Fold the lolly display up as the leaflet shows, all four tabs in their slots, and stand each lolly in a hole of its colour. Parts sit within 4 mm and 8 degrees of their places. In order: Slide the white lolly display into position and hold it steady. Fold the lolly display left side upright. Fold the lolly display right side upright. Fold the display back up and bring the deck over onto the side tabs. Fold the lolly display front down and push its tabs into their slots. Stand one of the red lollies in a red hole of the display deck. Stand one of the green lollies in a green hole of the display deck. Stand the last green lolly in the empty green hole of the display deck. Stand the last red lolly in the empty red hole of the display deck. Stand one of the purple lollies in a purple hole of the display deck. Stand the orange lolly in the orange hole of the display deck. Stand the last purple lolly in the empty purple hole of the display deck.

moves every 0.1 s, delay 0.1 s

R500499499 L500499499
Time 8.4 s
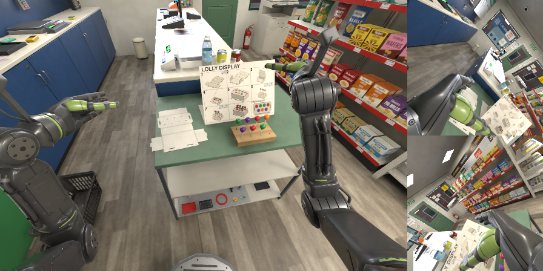C546 R562552372467518593594506532096t515488623i521606624m504606625r487607622l472604602e576607285 L433564342572519567570479431096t515512623i521394624m504394625r487393622l472396602e418622266

Lm500502500
Li498500500m500519499r500511501l500502501
Li496500500m500544485r500542494l502524507
Li495500500m502556462r502564467l506554496
Lm502542456r503552448l507562468
Li498500500m502519468r502525456l504539454
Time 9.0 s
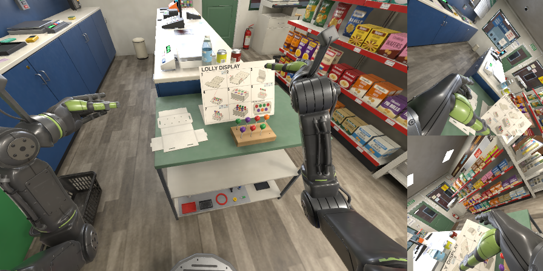C546 R562552372467518593594506532096t515488623i521606624m504606625r487607622l472604602e576607285 L433564342572519567570479431077t515512623i517395624m505447600r488449604l476436606e418622266

Ll502512462
Lm500501494r500500495l500500484
Lm500500495r500499495l501500495
Rt507504501i500503499m500501500
Rt537527501i501509496m500509499r500504499
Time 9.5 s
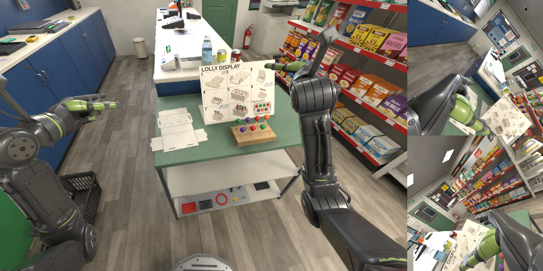C546 R562552372467518593594506532096t515488623i521606624m504606625r487607622l472604602e576607285 L433564342572519567570479431072t515512623i516395624m506457575r490460568l479462561e418622266

Rt558557487i503525486m500522495r499513495l497504497 Ll500499499
Rt551582467i505531479m500539482r497528485l494509493
Rt512588453i505530475m500536479r495531480l490516486
Rt486563463i503515485l491516485
Rm501510491r498512489l493513486
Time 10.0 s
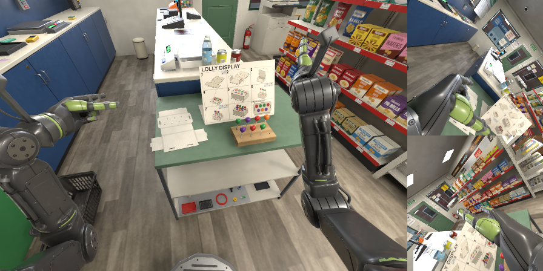C546 R562552372467518593594506532047t576582588i526639602m504648607r484637605l465614595e576607285 L433564342572519567570479431072t515512623i516395624m506457574r490460566l479461560e418622266

Rt486513493i500503496l497506493
Rt492505498
Rt495503499l499502497 B502503496
B507511485
B513521469
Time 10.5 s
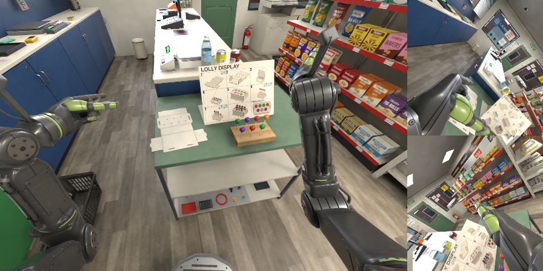C546 R562552373467518593594506532029t556604575i526640601m505654602r483645598l461621588e576607286 L433564342572519567570479431072t515512623i516395624m506457574r490460566l479461560e418622266

B520531455
B526539444
Rt501500500 B530544436
B532547430
Rt501500500 B533548427
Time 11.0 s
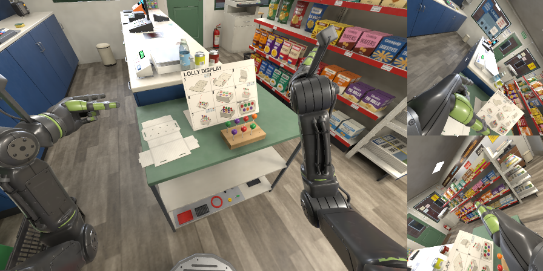C546 R562552373467518593594506532029t556604575i526640601m505654602r483645598l461621588e577607287 L433564342572519567570479431072t515512623i516395624m506457574r490460566l479461560e420622263

Rt499500500 B532546431
B530542436
R503499498 L503498498 B526537444
B520530455
B513521470
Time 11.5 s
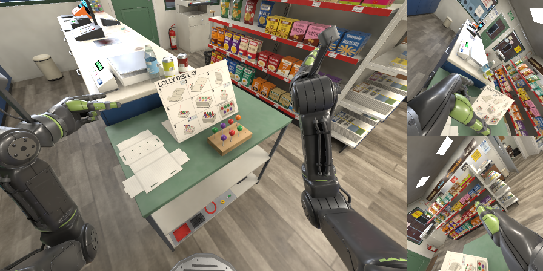C546 R563552372467518593594506532029t555604575i526640601m505654602r483645598l461621588e578607285 L434564342572519567570479431072t515512623i516395624m506457574r490460566l479461560e420622263

B507511484
hold
hold
hold
hold
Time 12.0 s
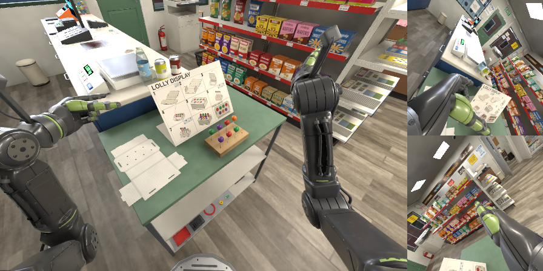C546 R563552372467518593595506532029t555604575i526640601m505654602r483645598l461621588e576607285 L433564342572519567570480431072t515512623i516395624m506457574r490460566l479461560e418622267

hold
hold
hold
hold
hold
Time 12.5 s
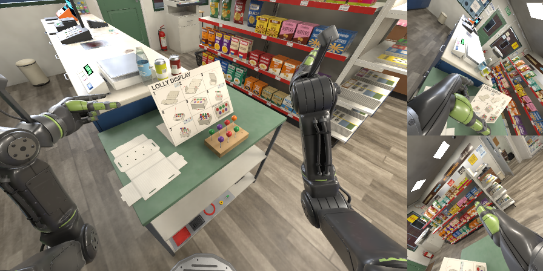C546 R562552372467518593594506532029t555604575i526640601m505654602r483645598l460621588e577607285 L433564342572519567570479431072t515512623i516395624m506457574r490460566l479461560e418622266

R498501497500499499500 L501500498500501501500t500499500i500501500
R485513487500493492500 L500509493501506507500t500488501i500511501
R471526477499486485500 L500518488503512514500
R465532471499482482500 L501522484503514518500t500487499i499515495
R464532470499482481500e524513468 L502523483503515518500t500489494i499514488
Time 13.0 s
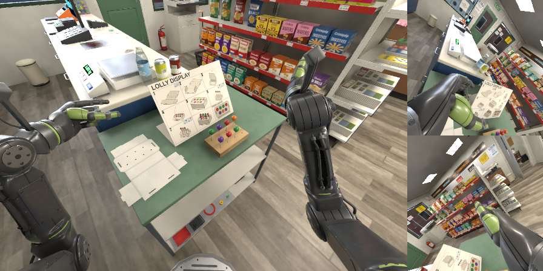C546 R553560366458525587589492545029t555604575i526641601m505654602r483645598l460621588e579612279 L433570338576528559563490423056t515501624i516405625m506457574r490460566l479461560e416624260

R464532471499482481500e524508471 L502523485503515518500t500487486i500515483
R463533473499482481500e521505474 L502523486503515518500t501488484i501508489
R463533473499482482500e519502478 L502522485503514518500t500495491i501503494
R463532472499482482500 L502523485503514518500i500499500
R464531472499482481500 L503523485503515517500t499496499i500504499m500500499r500500498l500500499
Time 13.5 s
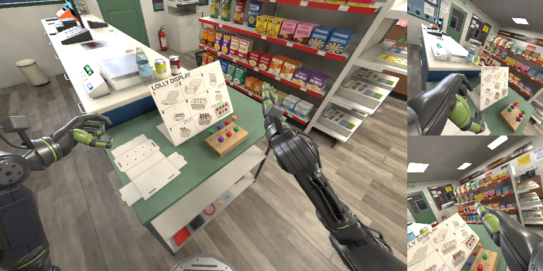C546 R532580350444545570561466571029t555604575i526641601m505654602r483645598l460621588e591616264 L434584330576552540539513409031t516485609i516422608m506457574r490460566l479461560e408624245

R464532472499482481500 L503522485503515517500t500497497i500501499m501500500r500500499l501500500
R463532473498482482500l500502497 L503522485503514518500t501494499i501505499m500500499r500500499l500500499
R462532472498482482500e504496502 L503523485503514518500t501500499i500499500m500500501r500500501l500500501
R462531472499482481500e501496506 L504523485503515518500i500499500
R462532473499482481500e495498509 L504523485503515518500t500502499
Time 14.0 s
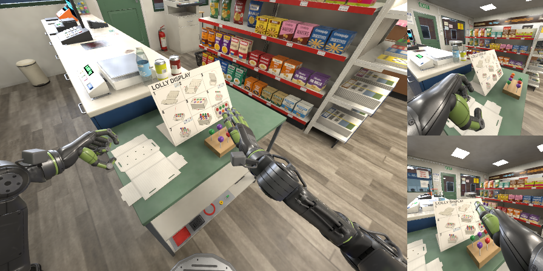C546 R512599335444567549519453586029t555604575i526641601m505654602r483645598l461621588e595616261 L435598322563573524507526404026t516482607i516425608m506457574r490460566l478461559e403622234

R462532473499483482500e490500512 L504523484502515518500
R462532473499483482500 L504523484502514518500
R462532473499482482500 L504523484503514518500
R462532473498482482500 L505523485503515518500
R462532472498483481500 L505524485503515518500e495495488
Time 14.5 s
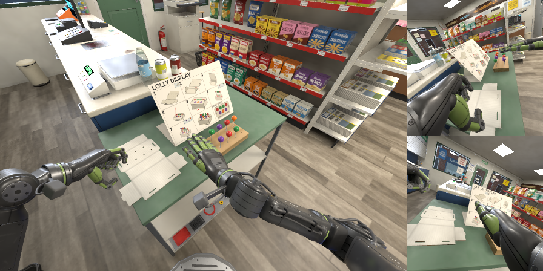C546 R491618320458585530474456586029t555604575i526641601m505654602r483645598l461621588e589616267 L437612313540591514471527408028t516483607i516423608m506457575r490460566l478461560e398619225

R461532472499483481500 L505525484503514517500e497495487
R462534473499483482500 L505529484503514517500e498495485
R465538475499484484500 L505534485502514517500e500496484
R476545482499489489500 L504541489501510512500
R488548490499494495500 L503543494501505506500
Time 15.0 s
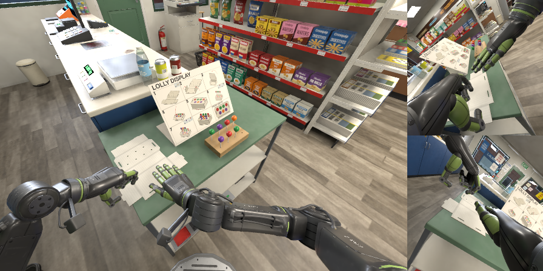C546 R472638305481596519437474573029t555604575i526641600m505654602r483645598l461621588e572617276 L438629305513598512441517421028t516483607i516423608m506457575r490460566l478461560e397616218

R497531496 L502527497501502503500
R501510499500499500500 L501508498
hold
hold
Rl499502497
hold
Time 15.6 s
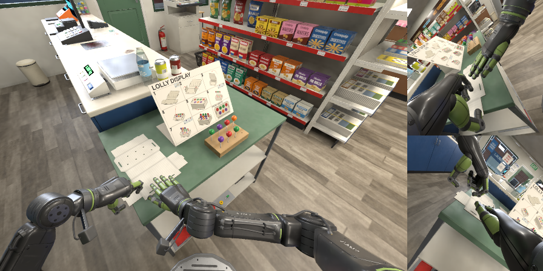C546 R470650304484597517433476571029t555604575i526641600m505654602r483645598l461621588e570620273 L438639304510599512438516423028t516483607i516423608m506457575r490460566l478461560e400616212

hold
hold
hold
R501498500 L502498501
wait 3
R503509506e503498502
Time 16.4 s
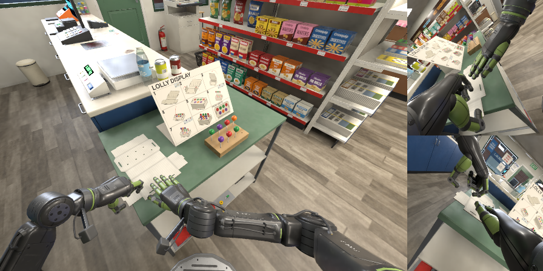C546 R470649304484597517434476571029t555604575i526641600m505654602r483645598l460621588e570620273 L438638304510599512438516423028t516483607i516423608m506457575r490460566l478461560e400617212

R504519512e505498501
R505523514e504500499
R505522513e503501498
R503516508e501501497
R501510502e500501497
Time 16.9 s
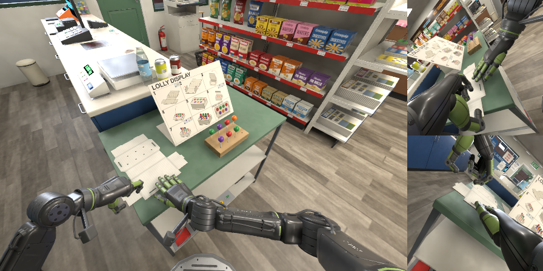C546 R472659310484597517434476571029t555604575i526641600m505654602r483645598l460621588e572619273 L438638304510599512438516423028t516483607i516423608m506457575r490460566l478461560e400617212

R500508499e499502497
R501508499i501502497
R506506500500499500500i501501498m500501499 L502501501
R511505501499498499500i501501498r500501499 L504504503
R519504502499496499500i501501498 L506509506
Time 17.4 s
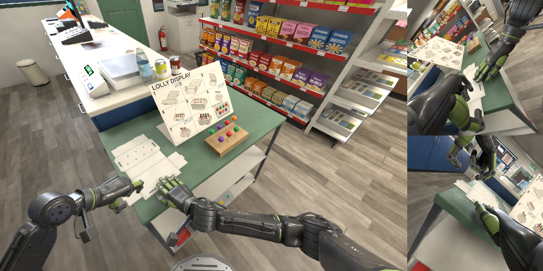C546 R473663310482597519433474570031t555604575i527644597m505656599r483646597l460621587e573620272 L438639305510599512438516423028t516483607i516423608m506457575r490460566l478461560e400617213

R527503502499494499500i500500499m499499501r499500499 L507512508
R530502503499494498500i500497502m499498502r499499500 L508513509
R529502503498494498500i500499499m499497502r499500500 L508512509
R523503502498495499500i500500498m499498502r500498502 L506509507
R517504501498497499500i499500497m498498501 L504506504
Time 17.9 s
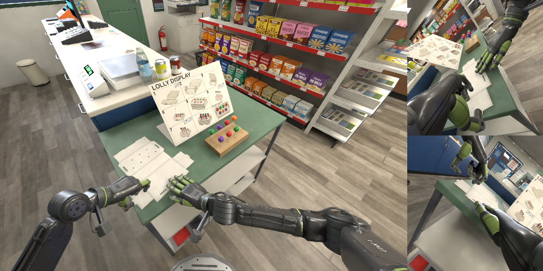C546 R485662312480597517426474562031t555604575i528644597m505655600r482647595l460621587e586614273 L442646309510599512438516423028t516483607i516423608m506457575r490460566l478461560e403620216

R510503500i499501496m498496503r500498502 L502503502
Ri499499498m498497501
Ri500500499m498495503
Ri500499502m499496503
Rm499496504r501498503
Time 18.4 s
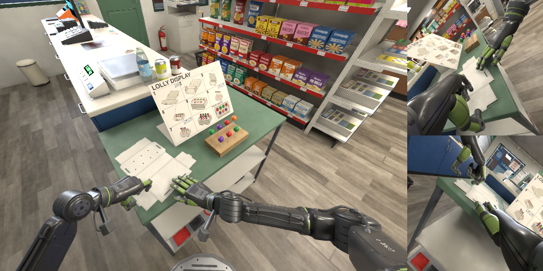C546 R488663312480597516425474560031t555604575i527644594m504655598r482646596l460622587e590612273 L442647310510599512438516423028t516483607i516423608m506457575r490460566l478461560e404620217

Ri500499503m499496505
Rm499495506
Ri500498503
R502503500499500498500i500499502m499495506
Rm499495506
Rm500495507
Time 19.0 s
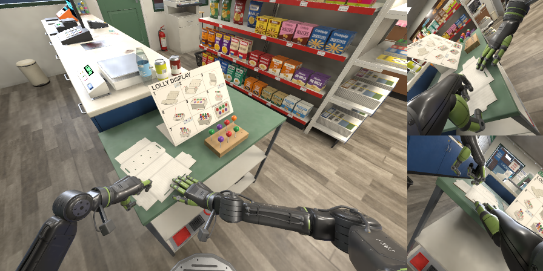C546 R488662312480597516424474560031t555604575i527644596m504654599r482646597l460622587e590612273 L442647310510599512438516423028t516483607i516423608m506457575r490460566l478461560e403620217

R502503499r500499501l500502497
Ri500500501 L500500500
Ri500499501m500494507
Ri500498502r500498502
Ri500499501m500494508
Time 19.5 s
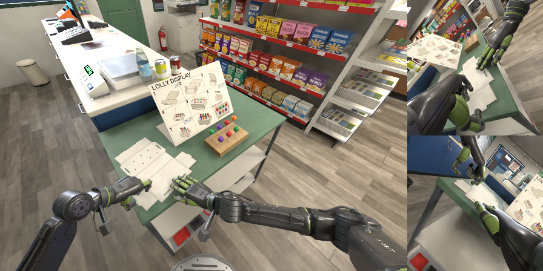C546 R488662312479596517425473560030t555604575i527643597m504654601r482645597l461622587e590612273 L442647310510599512438516423028t516483607i516423608m506457575r490460566l478461560e403620216

R502505499m500494507r500498502
R502508499i500500499
R502511500i501500499m500492508
R502513499i501500499m500494507
R502515499i501500499m500494507
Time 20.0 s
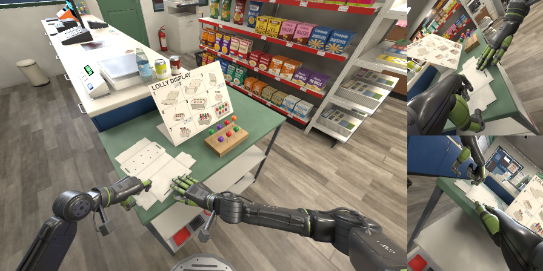C546 R487663312478596518425471560030t555604575i526643597m504654601r482645597l461622587e590613272 L442647310510599512438516423028t516483607i516423608m506457575r490460566l478461560e403620217

R502515499i500496503m500494507
R502515499i501498500m501494507r501497503
R502517500i501495503r501496504
R502516500i501496502m501493508
Ri501496503m501491510r500496505l500500499
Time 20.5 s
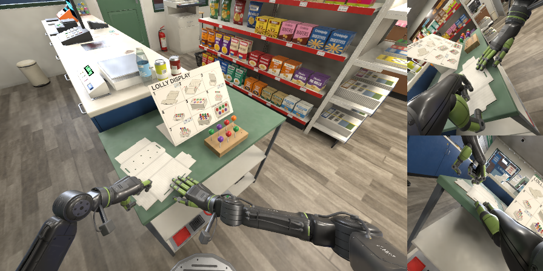C546 R487665313476595520426469559033t555604575i527646592m504658597r482648593l461622587e589614270 L442647310510599513438516423028t516483607i516423608m506457575r490460566l478461560e403620217

Rm501490511l499501498
R502513499i501496505m501489512
Ri500496506m501488513r500495507l499502497
R502514499i500495506m501487513r500494507
R502517499i500495507m501485516r500492509l499502496
R502518499i500494507m501485516r500492509l499502496
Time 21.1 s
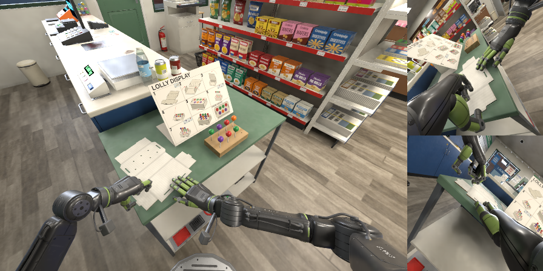C546 R487665313476595521426468559033t555604575i527646592m504657597r482648594l461622587e589615269 L442647310510599513438516423028t516483607i516423608m506457575r490460566l478461560e403620217

R503519499i500494508m501484517r501491510l499502496
R503520499r501491510l499501496
R503520499i501493509m501483518r501491511l499502495
R503520498i501492510m501482519r501490511
Rm501481519r501489512l500500501
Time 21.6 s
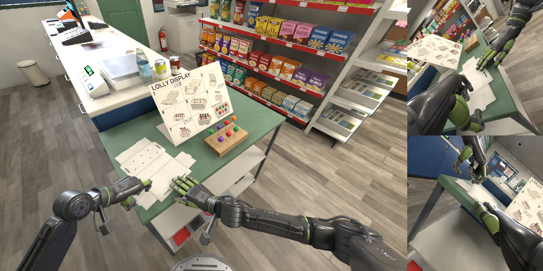C546 R487666313474594522426466558034t555604575i527647592m504657597r482648593l459623583e589616268 L442647310510599513438516423028t516483607i516423608m506457575r490460566l478461560e403620217

Ri501492509r501488513
Ri500491510m501481519r501487513l501498503
R503520498i500490510m501480519r501487513l501499501
R503521498m501479520r501487513 L500501501
R504522498i501491510m502479520r501487513 L501502499
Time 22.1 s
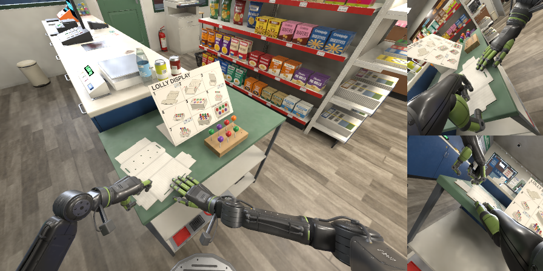C546 R487665313473594523426465558032t555604575i527645594m504656599r482646596l460622585e589616268 L442647310510599513438516423028t516483607i516423608m506457575r490460566l478461560e403621217

R504523497m502478520r501487513 L502504499
L501504500
Ri500490511m502477520r501486514 L500505501
Ri500489511 L499505501
Ri500489511m502476521 L499504501
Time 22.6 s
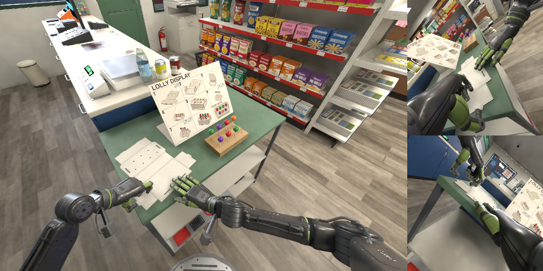C546 R486665314473593523426464557031t555604575i527645595m504655600r482646596l460623585e589616268 L443649310510599513438516423028t516483607i516423608m506457575r490460566l478461560e404621216

Ri500489511 L499504502
L500505502
L500504502
Rm502476520 L500504501
L500504501
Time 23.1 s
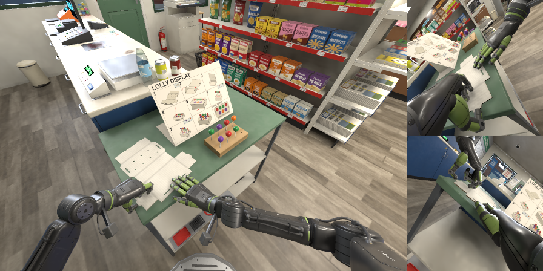C546 R486665314472593523427464557031t555604575i527644596m504654601r482645597l460623585e589616268 L443651310510599513438516423028t516483607i516423608m506457575r490460566l478461560e404621216

Ri500489511r501486513 L500500501
Rm502476521
hold
Rm502476521r502487513
Rm502475520
Rm502476520r502487512
Rr502488511
